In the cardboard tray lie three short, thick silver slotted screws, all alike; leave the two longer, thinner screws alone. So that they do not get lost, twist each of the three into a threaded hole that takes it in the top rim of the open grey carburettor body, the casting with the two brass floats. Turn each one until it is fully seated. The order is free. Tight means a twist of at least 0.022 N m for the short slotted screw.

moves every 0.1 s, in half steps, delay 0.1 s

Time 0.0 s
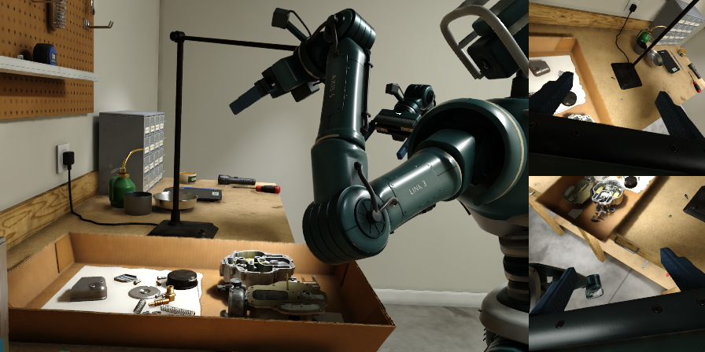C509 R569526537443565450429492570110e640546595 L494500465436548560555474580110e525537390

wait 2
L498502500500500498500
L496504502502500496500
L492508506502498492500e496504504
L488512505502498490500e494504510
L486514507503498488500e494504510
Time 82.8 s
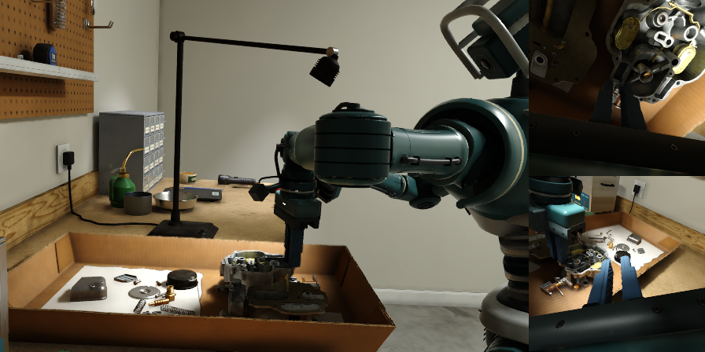C509 R512549504428521433432458560012e614557576 L516575462500600500450500586012e524513387

L500500500500392500500
L500500500500392500500
L500500500500390500500
L500500500500390500500
L500500500500392500500
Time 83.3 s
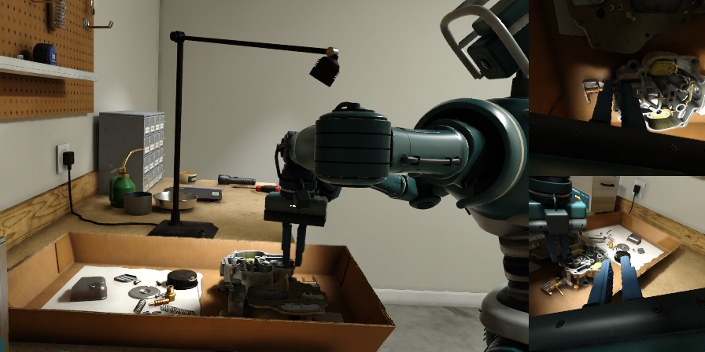C509 R512549504428521433432458560012e614557576 L516575462500600500400500500012e524513387

L500500500500392500500
L500500500500390500500
L500500500500392500500
L500500500500392500500
L500500500502392500500
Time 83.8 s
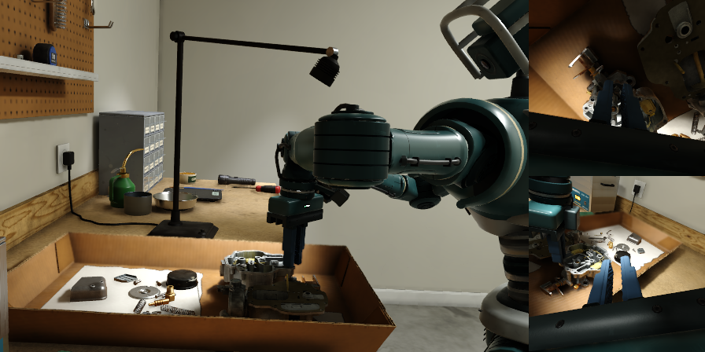C509 R512549504428521433432458560012e614557576 L516575462500600499449499414012e524513388

L500500500502390500500e500504498
L500500500500390500500
L500498502500392500500
L500500500500392498500
L500500500500390500500
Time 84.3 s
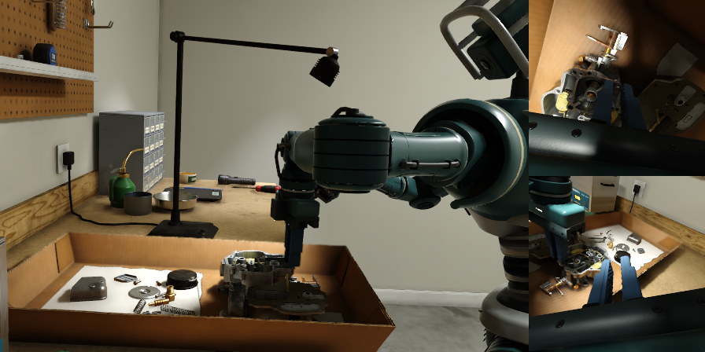C509 R512549504428521433432458560012e614557576 L516575462500600500548500413012e524514387

L500500500500390500497
L500500500500392500500
L500500500500408500497
L500500500500484500500
L500500500500566500500
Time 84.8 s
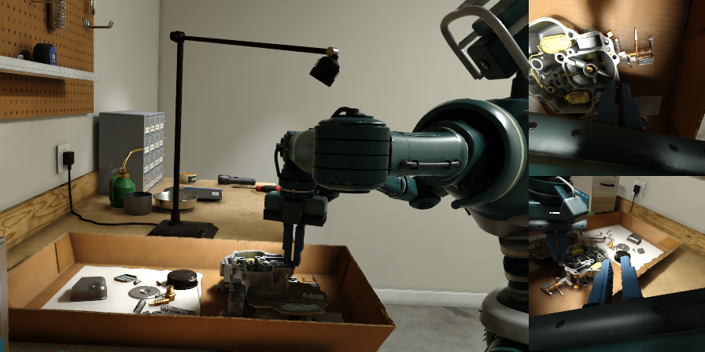C509 R512549504428521433432458560012e614557576 L516575462500600500595500468007e524514388

L500500500500602500500
L500500500500608500500
L500500500500608500500
L500502500500610500500
L500502500500610500500
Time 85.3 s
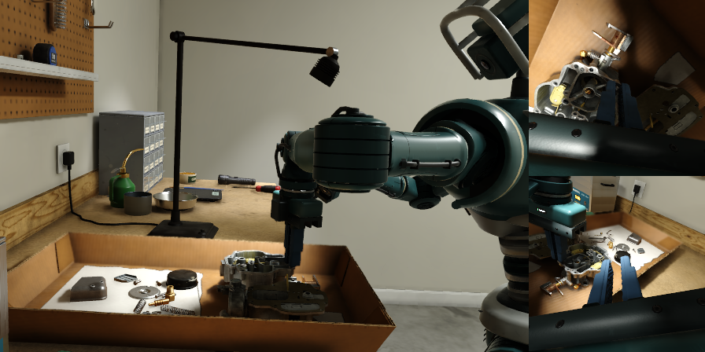C509 R512549504428521433432458560012e614557576 L516575462500600500523500403007e524514387

L500502500500608500500
L500502500500608500500
L500502500500608500500
L500502500500610500500
L500502500500610500500
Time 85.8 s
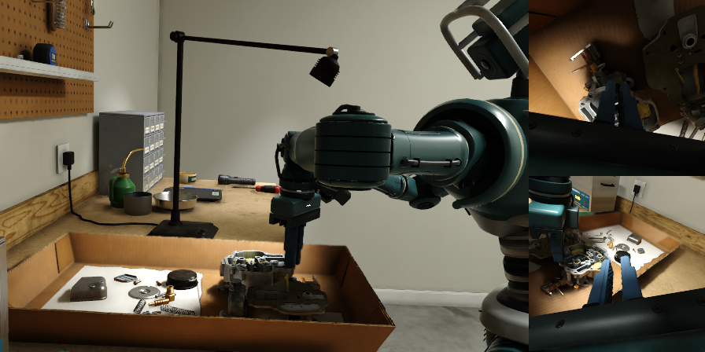C509 R512549504428521433432458560012e614557576 L516575462500600500428500431007e524513387

L500502500498608500500
L500502500498608500500
L500502500500610500500
L500502500500608500500
L500502500500608500500
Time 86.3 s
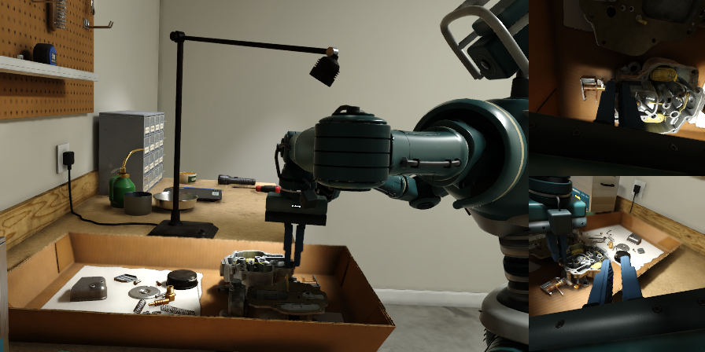C509 R512549504428521433432458560012e614557576 L516575462500600500404500527007e524514387

L500502500500610500500
L500502500500608500500
L500502500500610500500
L500502500500610500500
L500502500500608500500
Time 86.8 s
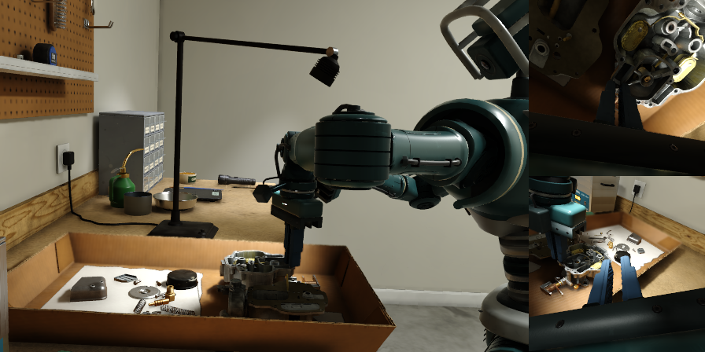C509 R512549504428521433432458560012e614557576 L516575462500600500475500597007e524513387

L500502500500608500500
L500502500500610500500
L500502500500610500500
L500502500500608500500
L500502500500608500500
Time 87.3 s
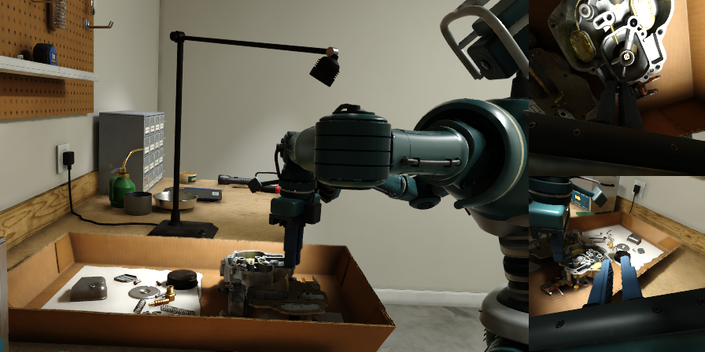C509 R512549504428521433432458560012e614557576 L516575462500600500571500571007e524513387

L500502500500602500500
L500502500500564500500
hold
hold
hold
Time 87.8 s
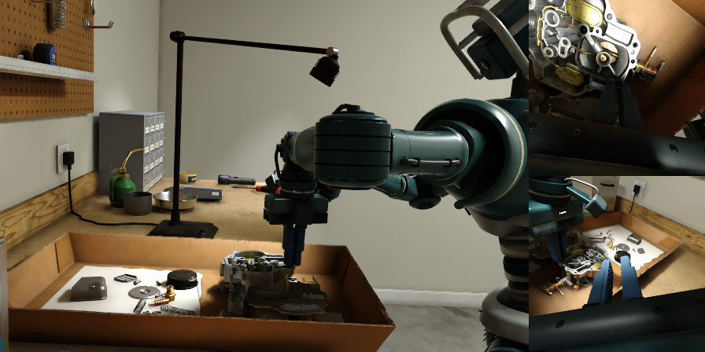C509 R512549504428521433432458560012e614557576 L516575462500600500596500529007e524513387

L500502500500452500506
L500500500500406500500
L500500500500392500500
L500500500500392500500
L500500500500390500500
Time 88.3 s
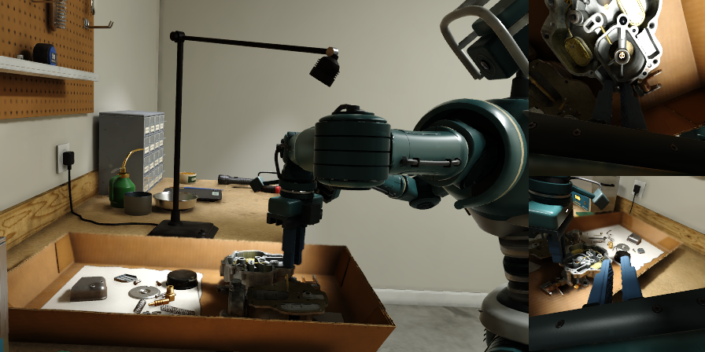C509 R512549504428521433432458560012e614557576 L516575462500600500550500587013e524513387

L500500500500390500500
L500500500500392500500
L500500500500392500500
L500500500500390500500
L500500500500390500500
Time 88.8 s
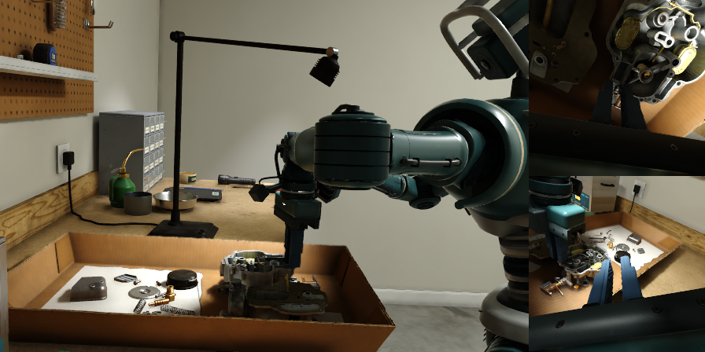C509 R512549504428521433432458560012e614557576 L516575462500600500450500586013e524513387

L500500500500392500500
L500498500500392500500
L500498500500392500500
L500500500500390500500
L500502500500390500500
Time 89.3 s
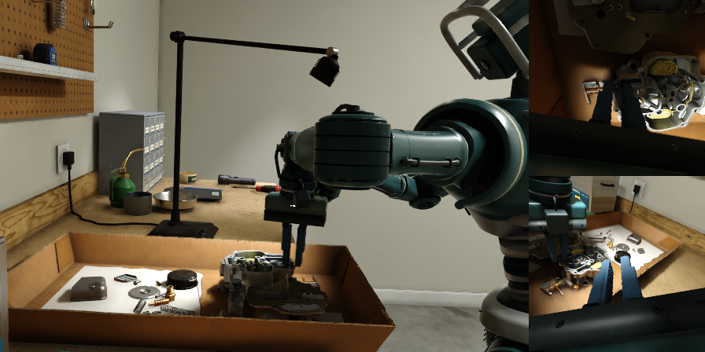C509 R512549504428521433432458560012e614557576 L516575462500600500400500500013e524513387

L500500500500392500500
L500500500500392500500
L500500500500392500500
L500500500500390500500
L500500500500390500500
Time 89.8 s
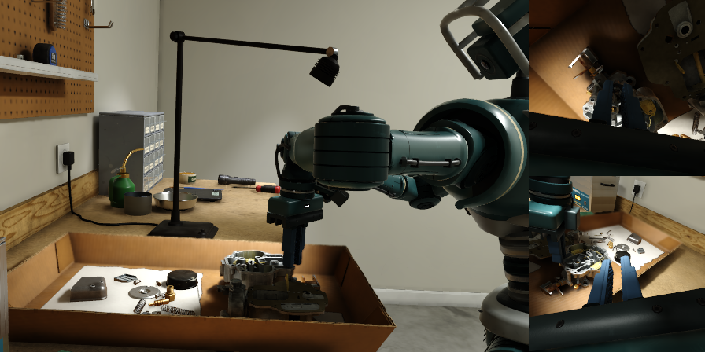C509 R512549504428521433432458560012e614557576 L516575462500600500449500414013e524514388

L500500500500390500500
L500500500500392500500
L500500500500392500500
L500500500500390500500
L500500500500390500500
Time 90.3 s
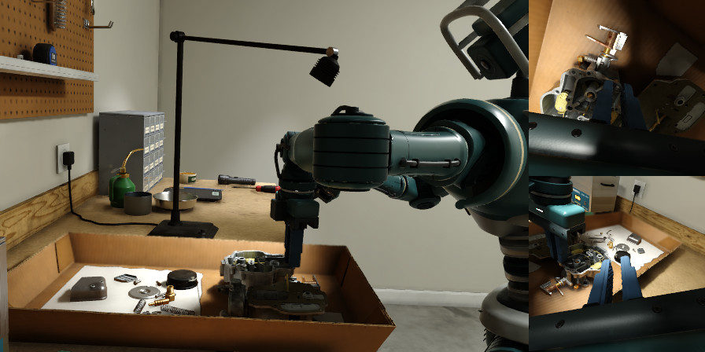C509 R512549504428521433432458560012e614557576 L516575462500600499549499413013e524514388

L500500500500392500497
L500500500500392502497
L500500500500406502497
L500500500500484500500
L500500500500566500497
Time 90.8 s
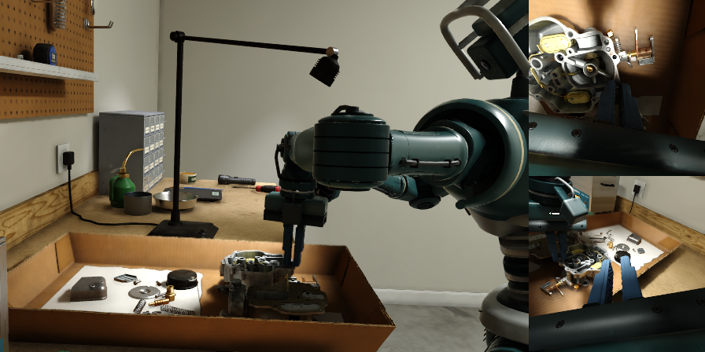C509 R512549504428521433432458560012e614557576 L516575462500600499595500468007e524514388

L500500500500602500500
L500500500500608500500
L500502500500608498500
L500502500500610498500
L500502500500610500500
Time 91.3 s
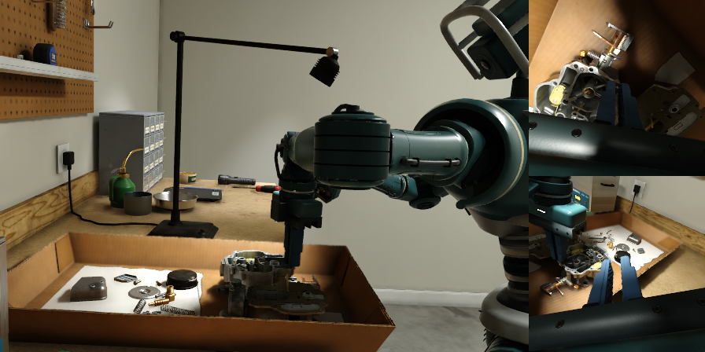C509 R512549504428521433432458560012e614557576 L516575462500600500524500403006e524513388

L500502500500610500500
L500502500500610500500
L500502500500608500500
L500502500500608500500
L500502500500608500500
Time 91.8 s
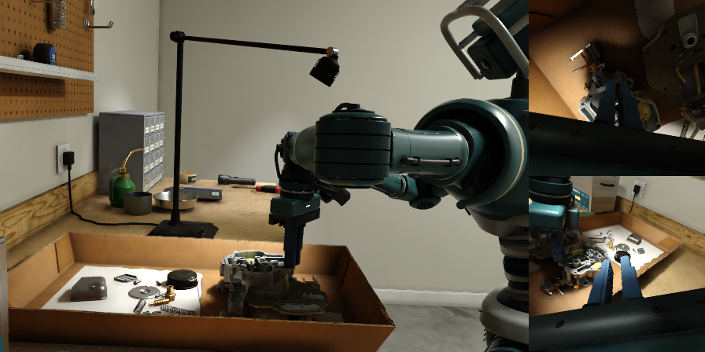C509 R512549504428521433432458560012e614557576 L516575462500600500428500431006e524513387

L500502500500610500500
L500502500498610500500
L500502500498608500500
L500502500500608500500
L500502500500608500500
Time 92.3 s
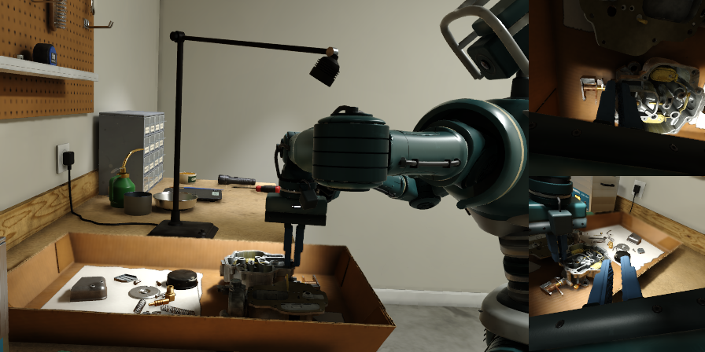C509 R512549504428521433432458560012e614557576 L516575462500600500404500527006e524513388

L500502500500610500500
L500502500500610500500
L500502500500608500500
L500502500500608500500
L500502500500608500500
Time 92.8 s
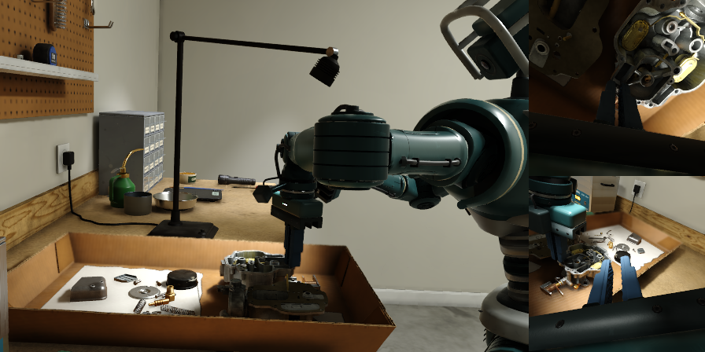C509 R512549504428521433432458560012e614557576 L516575462500600500474500597006e524513388

L500502500500610500500
L500502500500610500500
L500502500500610500500
L500502500500608500500
L500502500500608500500
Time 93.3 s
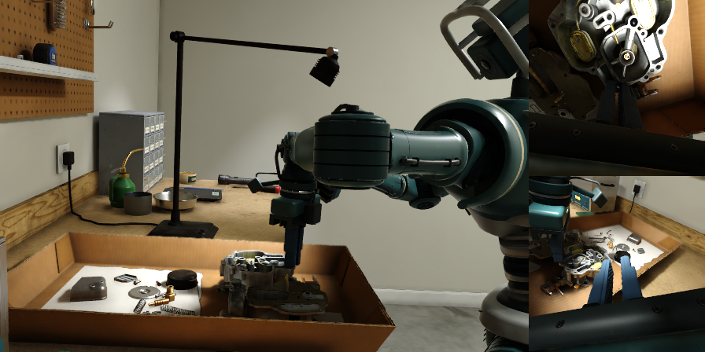C509 R512549504428521433432458560012e614557576 L516575462500600500571501571006e524513388

L500502500500602498500
L500502500500562498500
L500502500500522500500
hold
hold
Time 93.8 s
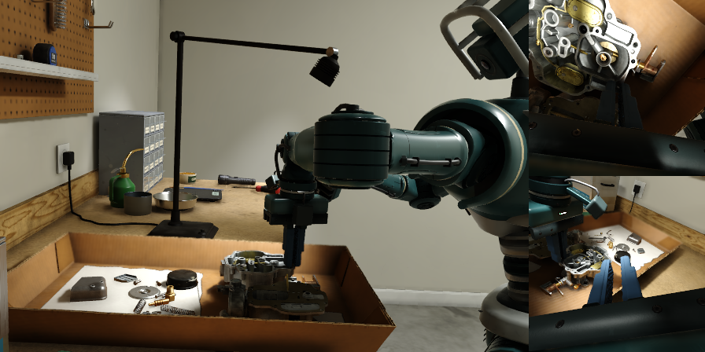C509 R512549504428521433432458560012e614557576 L516575462500600500596500528006e524513388

L500502500500452500506
L500500500500406500500
L500500500500390500500
L500500500502390500500
L500500500502392500500
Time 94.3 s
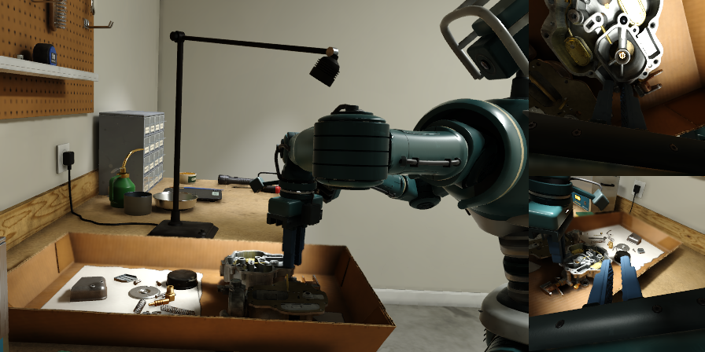C509 R512549504428521433432458560012e614557576 L516575462500600500549500587012e524513387

L500500500500390500500
L500500500500390500500
L500500500500392500500
L500500500500392500500
L500500500500390500500
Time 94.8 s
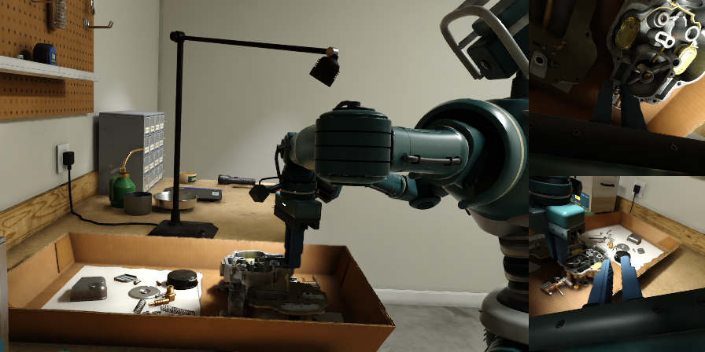C509 R512549504428521433432458560012e614557576 L516575462500600500450500587012e524512387

L500500500500390500500
L500500500500392500500
L500500500500392500500
L500500500500390500500
L500500500500390500500
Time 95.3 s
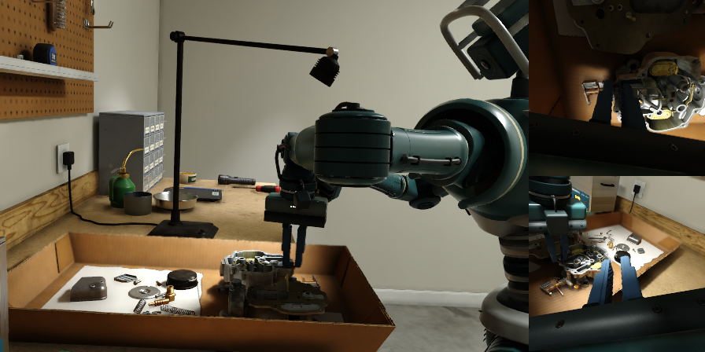C509 R512549504428521433432458560012e614557576 L516575462499600500400499500012e524513388

L500500500500390500500
L500500500500392500500
L500500500502392500500
L500500502502392500500
L500500500500390498500
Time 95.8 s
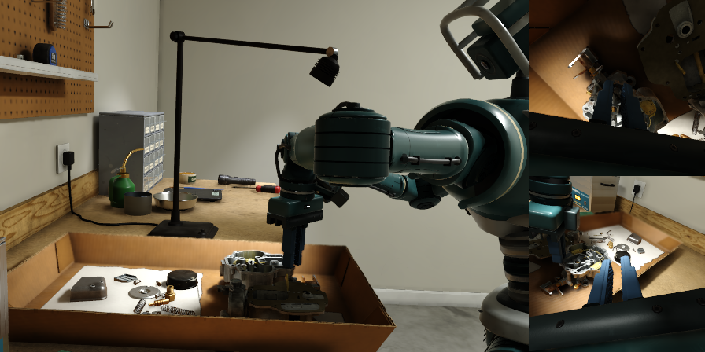C509 R512549504428521433432458560012e614557576 L516575462500600500449500414012e524513388

L500500500500392500500
L500500500500392500500
L500500500500390500500
L500500500500390500500
L500500500500392500500
